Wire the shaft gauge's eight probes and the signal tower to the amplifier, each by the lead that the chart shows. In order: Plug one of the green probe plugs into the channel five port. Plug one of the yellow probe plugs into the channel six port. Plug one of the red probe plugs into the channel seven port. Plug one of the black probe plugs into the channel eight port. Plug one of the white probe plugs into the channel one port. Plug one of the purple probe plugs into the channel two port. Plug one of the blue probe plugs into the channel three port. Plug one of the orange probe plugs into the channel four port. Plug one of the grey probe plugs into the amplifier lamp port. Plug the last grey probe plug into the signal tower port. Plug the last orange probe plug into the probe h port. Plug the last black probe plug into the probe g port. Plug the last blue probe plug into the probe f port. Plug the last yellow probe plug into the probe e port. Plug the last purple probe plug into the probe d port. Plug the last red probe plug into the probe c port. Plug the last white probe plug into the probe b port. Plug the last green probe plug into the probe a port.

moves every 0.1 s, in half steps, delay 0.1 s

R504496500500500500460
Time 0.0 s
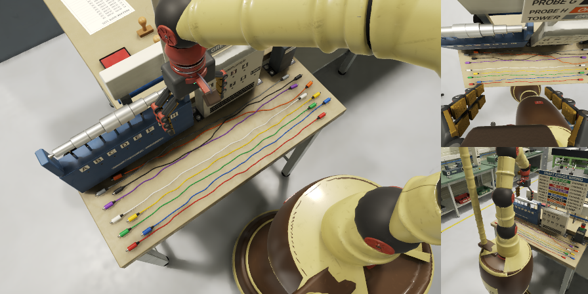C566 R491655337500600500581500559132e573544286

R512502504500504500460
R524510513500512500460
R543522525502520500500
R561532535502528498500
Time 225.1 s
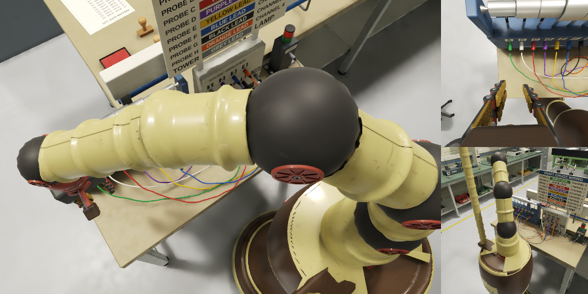C566 R432687296495600505580501560040e526566282

done
